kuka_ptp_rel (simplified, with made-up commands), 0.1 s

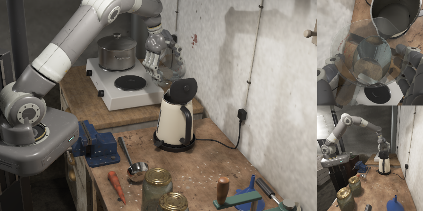R joints -55 41 36 78 -62 71 -157, 262 672 286, 26 18 -95, -48 -83 -29, 106, tips 0 -67 176, 30 62 178, 0 62 178, -30 58 178. Torso joints 885. Camera 904 -960 1102, -33 80 -49, 91 40 5

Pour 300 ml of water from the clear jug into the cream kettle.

PTP_REL {A1 2.40, A2 -0.44, A3 1.71, A4 1.58, A5 1.88, A6 -2.66, A7 0.55}
GRIP(90.7)
